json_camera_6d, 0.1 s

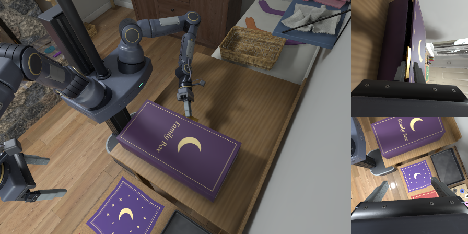R -337 161 561, 41 27 87, 66 57 -48, 110. L 64 -11 990, 10 98 -19, -35 -15 -92, 20. Base. Camera 936, -10 -57 -82
{"right": {"position": [-0.337, 0.161, 0.561], "rotation": [0.629, -0.775, -0.060, 0.660, 0.574, -0.485], "gripper": 0.110}, "left": {"position": [0.064, -0.011, 0.990], "rotation": [0.930, -0.161, -0.330, -0.353, -0.146, -0.924], "gripper": 0.020}, "base": [0.000, 0.000, 0.000]}

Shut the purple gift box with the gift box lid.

{"right": {"position": [-0.337, 0.161, 0.561], "rotation": [0.629, -0.775, -0.061, 0.660, 0.574, -0.485], "gripper": 0.110}, "left": {"position": [0.064, -0.009, 0.994], "rotation": [0.930, -0.161, -0.330, -0.353, -0.147, -0.924], "gripper": 0.019}, "base": [0.000, 0.000, 0.000]}
